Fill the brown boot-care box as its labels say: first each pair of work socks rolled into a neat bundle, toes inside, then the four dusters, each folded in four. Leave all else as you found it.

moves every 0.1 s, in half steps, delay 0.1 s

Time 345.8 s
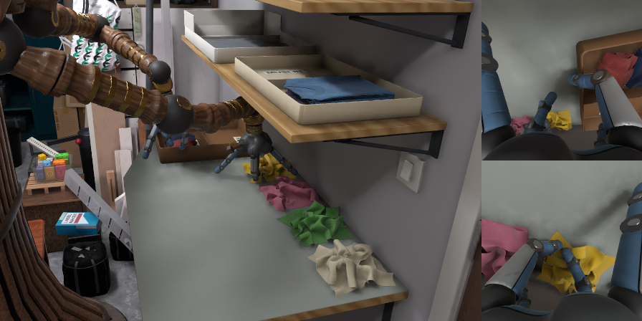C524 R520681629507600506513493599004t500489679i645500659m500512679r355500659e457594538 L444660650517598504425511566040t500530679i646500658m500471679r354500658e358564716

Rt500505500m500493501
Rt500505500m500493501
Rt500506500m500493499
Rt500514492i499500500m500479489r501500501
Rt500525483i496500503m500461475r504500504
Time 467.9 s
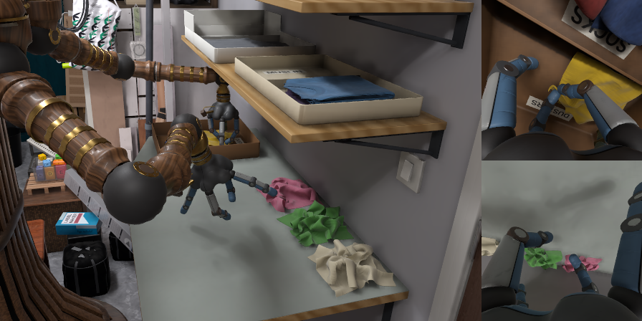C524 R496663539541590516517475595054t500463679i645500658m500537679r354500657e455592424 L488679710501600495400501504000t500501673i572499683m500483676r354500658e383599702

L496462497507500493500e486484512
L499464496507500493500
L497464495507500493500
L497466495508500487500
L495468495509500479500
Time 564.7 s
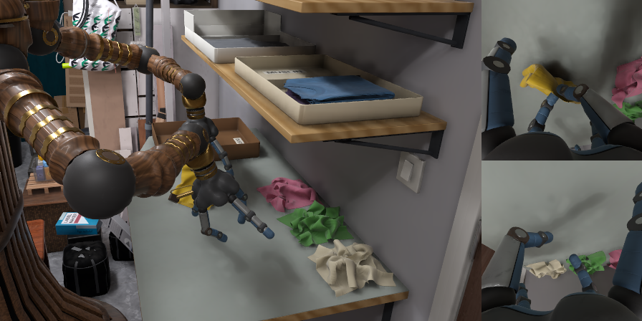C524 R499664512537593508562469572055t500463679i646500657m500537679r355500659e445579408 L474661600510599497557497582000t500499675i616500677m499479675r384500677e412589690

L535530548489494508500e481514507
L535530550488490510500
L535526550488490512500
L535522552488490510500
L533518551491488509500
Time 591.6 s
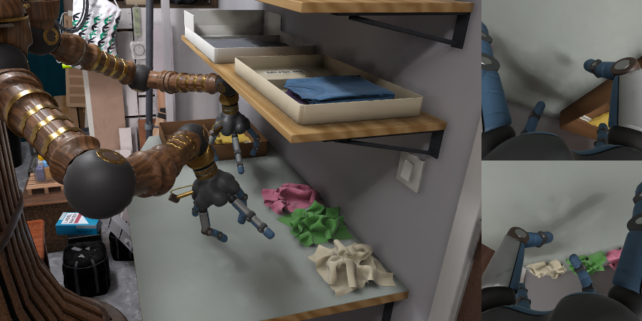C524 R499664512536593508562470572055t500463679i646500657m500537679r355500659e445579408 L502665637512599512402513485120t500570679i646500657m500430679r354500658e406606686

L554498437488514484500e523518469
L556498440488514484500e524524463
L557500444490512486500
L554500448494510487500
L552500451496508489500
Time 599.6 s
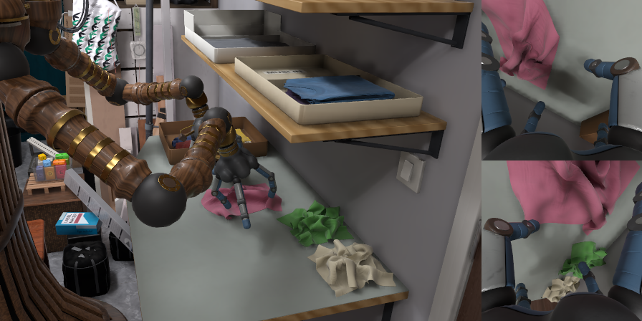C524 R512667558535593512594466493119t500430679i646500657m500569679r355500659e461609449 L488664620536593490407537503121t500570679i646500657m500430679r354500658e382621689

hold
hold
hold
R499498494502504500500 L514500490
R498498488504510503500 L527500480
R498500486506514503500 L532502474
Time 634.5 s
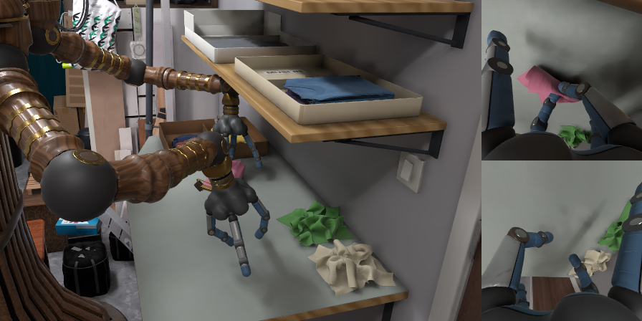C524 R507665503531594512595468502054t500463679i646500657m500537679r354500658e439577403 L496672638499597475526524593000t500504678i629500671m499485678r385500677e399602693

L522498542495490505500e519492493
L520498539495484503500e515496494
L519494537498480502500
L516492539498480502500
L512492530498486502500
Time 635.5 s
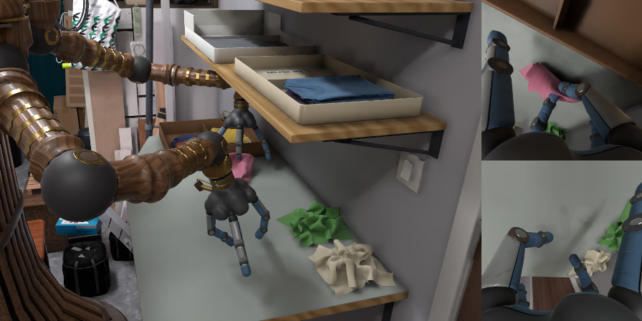C524 R507665503531594512595468502054t500463679i646500657m500537679r354500658e439577403 L505671652498595469507531595000t500504678i629500671m499485678r385500677e403599692

Li506500496r493500495
Lr492500495
Li506500496r491500494
Li506500495r489500493
Li506500495r489500493
Li506500495r489500492
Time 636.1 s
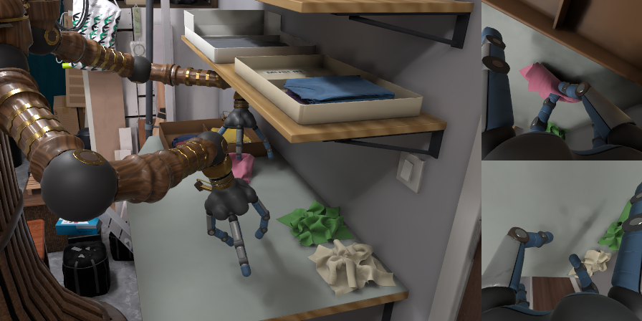C524 R507665503531594512595468502054t500463679i646500657m500537679r354500658e439577403 L505672652498595469507531595000t500504678i635500667m499485678r375500671e403599692

Li505500495r489500492
Li505500495
Li505500495
Li502500497
Li499500500
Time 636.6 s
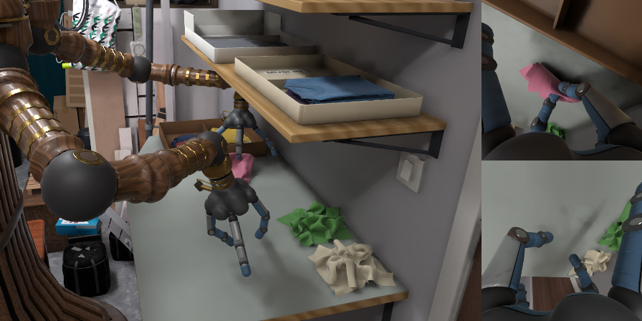C524 R507665503531594512595468502054t500463679i646500657m500537679r354500658e439577403 L505672652498595469507531595000t500504678i642500660m499485678r361500662e403599692

Li497500501
Li498500501
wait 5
L498498498e507508491
Le505526482
Le504540474
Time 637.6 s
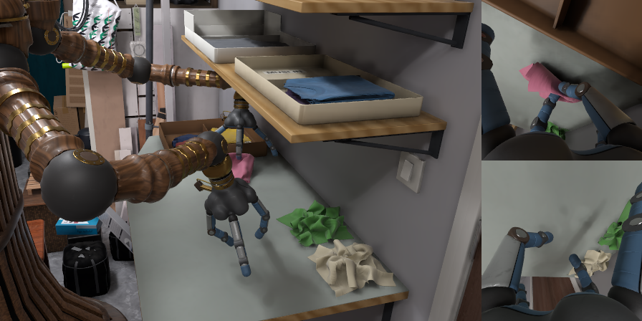C524 R507665503531594512595468502054t500463679i646500657m500537679r354500658e439577403 L505671652498595469507531595000t500504678i640500661m499485678r361500661e403600692

Le504544470
Le505542468
Le507540469
Le507536469
hold
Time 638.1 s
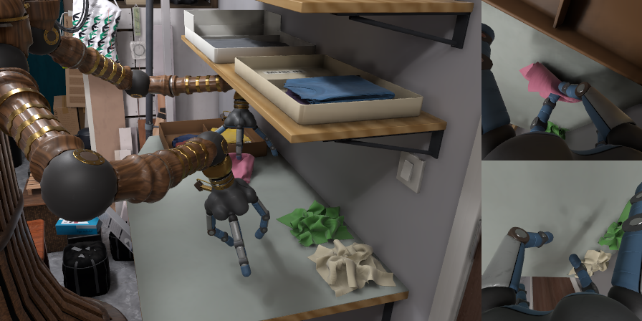C524 R507665503531594512595468502054t500463679i646500657m500537679r354500658e439577403 L505671652498595469507531595000t500504678i640500661m499485678r361500661e402612685

hold
hold
hold
L504484515496492499500
L508472527494484499500
L507468533492482501500
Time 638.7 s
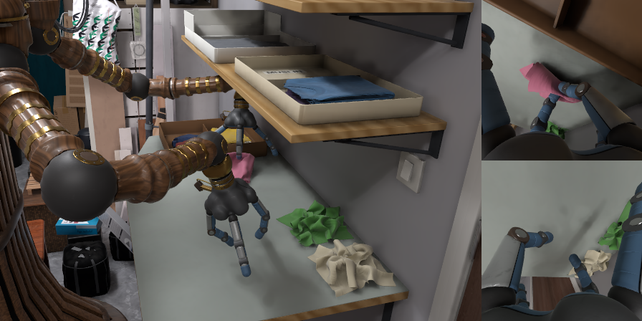C524 R507665503531594512595468502054t500463679i646500657m500537679r354500658e439577403 L505670653499595468505532595000t500504678i640500661m499485678r361500661e402614683

L505472535492482501500
L506476539492484499500
L508480542492486499500
L509480548492486499500
L506482552492486497500
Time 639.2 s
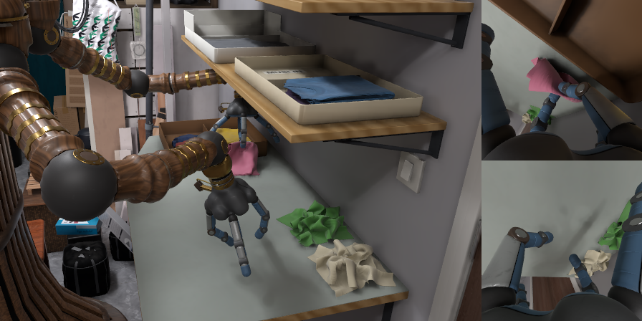C524 R507665503531594512595468502054t500463679i646500657m500537679r354500658e439577403 L508663663504592461489539591000t500504678i640500661m499485678r361500661e401611685

L500488555494488497500
L496494556496488499500
L491496559498490500500
L489500561500492500500
L487500563502492500500
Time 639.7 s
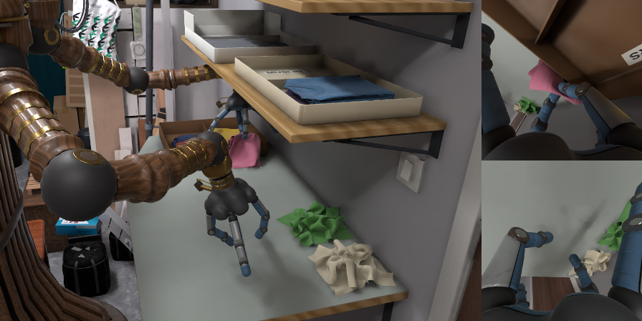C524 R507665503531594512595468502054t500463679i646500657m500537679r354500658e439577403 L509661679510590457480544587000t500504678i640500661m500485678r361500661e400609688

L486500565502494498500e498480516
L484498564502496498500e500476516
L481498562e504478513
L479500560502498500500e506480511
L479500560e507478509
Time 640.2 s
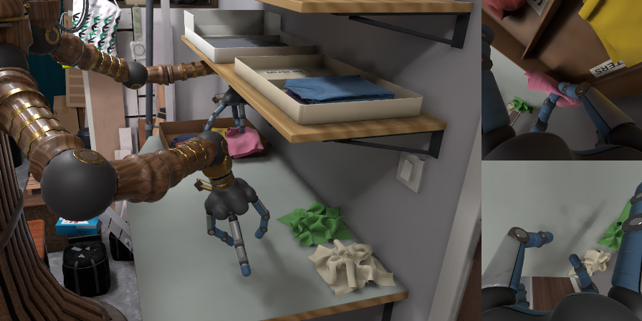C524 R507665503532594512595468502054t500463679i646500657m500537679r354500658e439577403 L505661697512590458476544587000t500504678i640500661m500485678r361500661e398604692

L480500556502500500500e509476507
L480502554
L480502552504500501500
L481500548
L481500546504500501500
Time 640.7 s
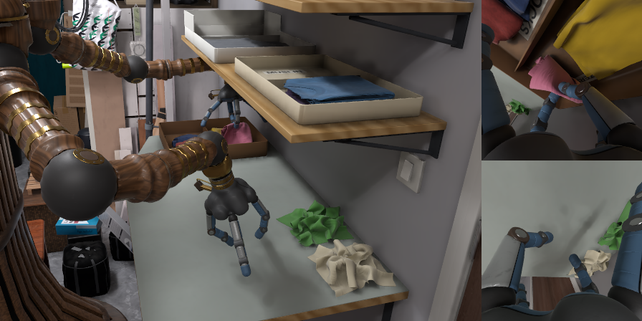C524 R507665503531594512595468502054t500463679i646500657m500537679r354500658e439577403 L500662713512591459475542587000t500504678i640500661m499485678r361500661e398599695

L483500544
L486500542504500501500
L484502540
L484502538504498501500
L484500536
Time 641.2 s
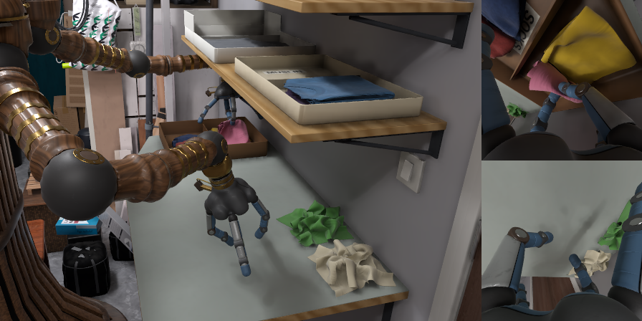C524 R507665503532594512595468502054t500463679i646500657m500537679r354500658e439577403 L496663725511591461475541588000t500504678i640500661m499485678r361500661e400594696

L489498521
L495498503502500500500
hold
hold
hold
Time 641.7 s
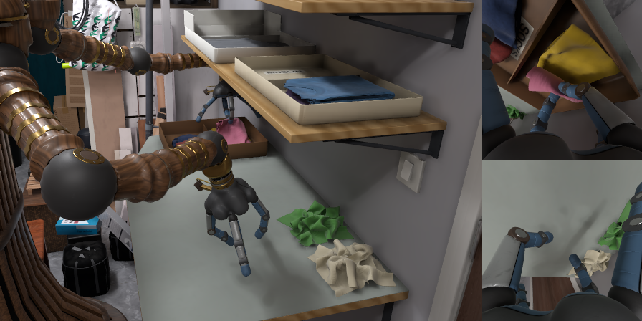C524 R507665503531594512595468502054t500463679i646500657m500537679r354500658e439577403 L494664731511592463475539588000t500504678i640500661m499485678r361500661e401592697

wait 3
L499496496
hold
hold
L496498497
hold
L495498505502502502500
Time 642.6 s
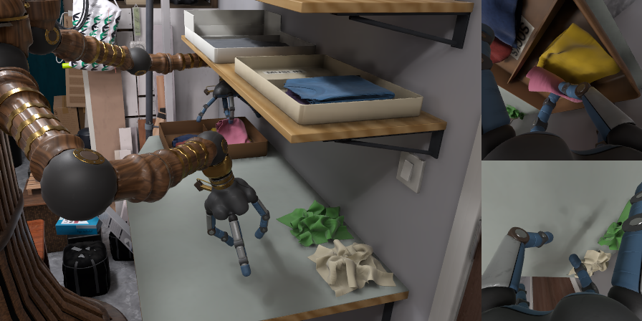C524 R507665503531594512595468502054t500463679i646500657m500537679r354500658e439577403 L494664731511592463474539588000t500504678i640500661m499485678r361500661e401592697

L494498513506504503500
L493500517508506501500
L491506519510508501500
L491510519512508502500
L492514515514510502500
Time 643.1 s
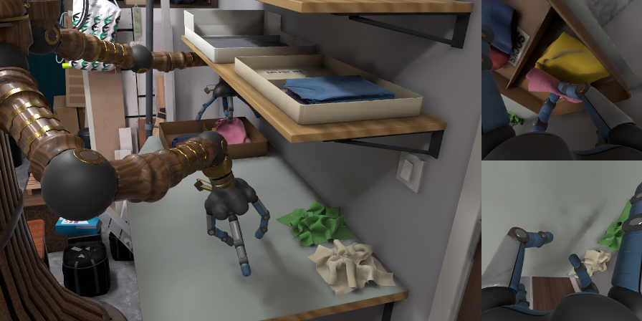C524 R507665503531594512595468502054t500463679i646500657m500537679r354500658e439577403 L493665735508594467478534591000t500504678i640500661m499485678r361500661e404589696

L492516511516510504500
L495516507514508504500
L495512503508504501500
hold
L496498497502500500500
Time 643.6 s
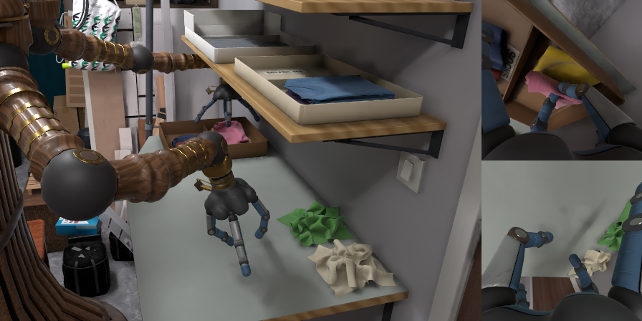C524 R507665503531594512595468502054t500463679i646500657m500537679r354500658e439577403 L492669739503597477484523596000t500504678i640500661m499485678r361500661e404590696

L498496498
hold
hold
Lt500483487m501525483
Lt500509501m501493501
hold
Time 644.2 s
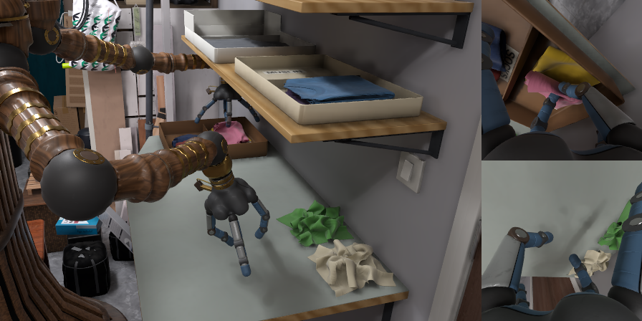C524 R507665503531594512595468502054t500463679i646500657m500537679r354500658e439577403 L492670739503597478484522596000t500505678i640500661m499485678r361500661e404590696

Lt500509500m501493500
Lt500510501m500493500
Lm500493500
Lm500493500
Lm500492500
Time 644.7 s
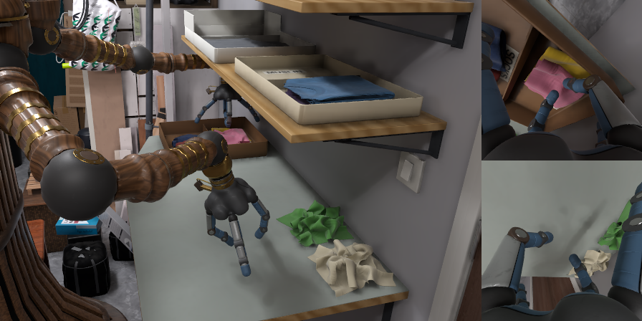C524 R507665503531594512595468502054t500463679i646500657m500537679r354500658e439577403 L492670739503597478484522596021t500518678i640500661m500477677r361500661e404590696

Lm500492500
Lm500490501
Lm500490502
hold
R498498498t500497500m500502500 L497494495
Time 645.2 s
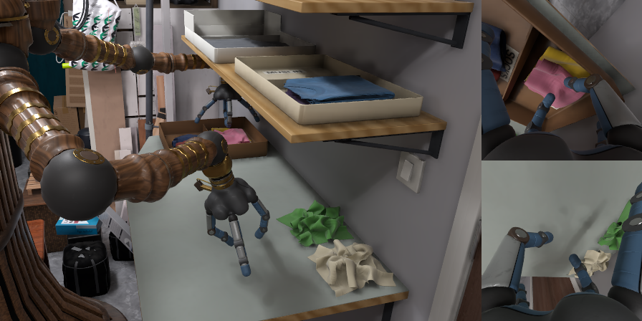C524 R507665503531594512595468502054t500463679i646500657m500537679r354500658e439577403 L492670739503597478484522596036t500520679i640500661m500464678r361500661e404590696

R495498491502502500500t500492500m500508500 L496474483498498498500e488498510
R492498485t500487500m500513500 L497456469496494497500e475502517
R491498480502502500500t500484500m500517500 L499460451490492499500e481510507
R491498478t500482500m500519500 L503474438482492497500e490516499
R493498479500504500500t500482500m500519500 L506482430481492495500
